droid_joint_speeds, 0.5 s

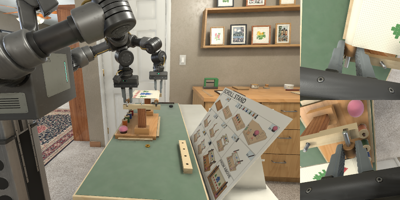R joints 113 0 -97 107 -67 15 119, 426 53 202, 3 17 -98, -99 15 0, 20. L joints 118 28 -126 82 -64 35 -134, 598 263 202, -3 -18 -98, -99 15 1, 20. Torso joints 713. Base. Camera 490 -741 399, 5 97 -24, 100 -6 -1

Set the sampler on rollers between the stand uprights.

[-0.06, -0.01, -0.03, 0.01, 0.02, -0.07, 0.01, 1.00, -0.05, 0.01, 0.00, 0.02, 0.04, -0.05, 0.01, 1.00, 0.000, 0.000, 0.000, 0.000]
